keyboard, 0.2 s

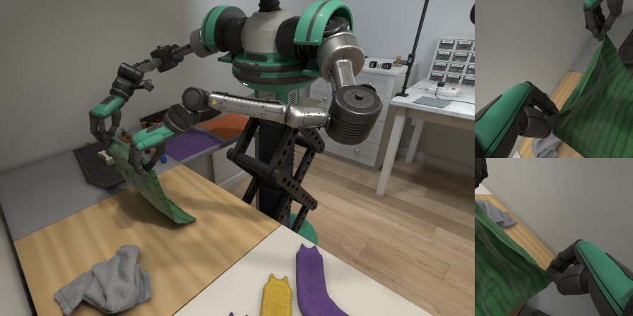R -413 353 760, -12 98 -18, -51 -22 -83, 0, tips 14 53 119, 21 57 126, 4 55 125, -12 50 122, -27 52 109. L -240 354 585, -21 98 -3, 96 21 16, 0, tips 15 -48 121, 18 -60 126, 4 -57 125, -12 -52 122, -28 -53 109. Base. Camera 1330, -2 50 87, 100 5 0

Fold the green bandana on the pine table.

R> a12 f12 s12 L> a13 f12 s12 j1
